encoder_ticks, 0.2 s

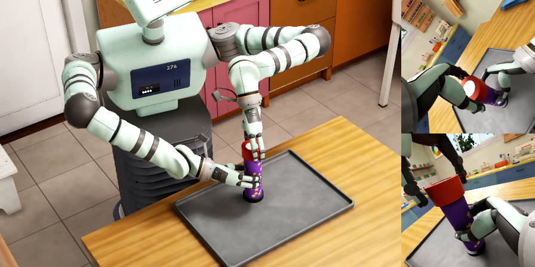R joints 117 37 -113 93 -50 -19 -117, 564 133 91, -24 88 -41, 97 26 0, 40, tips 12 12 104, 17 65 105, 4 65 105. L joints 111 66 -72 111 104 -98 99, 563 136 175, -2 2 -100, -100 4 2, 67, tips 13 1 104, 18 -79 105, 3 -79 105. Torso joints 141. Base. Camera 1823 -345 1270, -77 21 -61, 30 95 -6
3384,2470,759,3111,1484,1829,722,40,12,12,104,17,65,105,4,65,105,3306,2804,1233,3316,3232,933,3179,67,13,1,104,18,-79,105,3,-79,105,141,0,0,2048

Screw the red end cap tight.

3440,2447,692,3145,1658,1738,676,26,15,28,102,17,56,104,4,59,104,3426,2731,1096,3269,3335,771,3556,67,13,1,104,18,-79,105,3,-79,105,141,0,0,2048
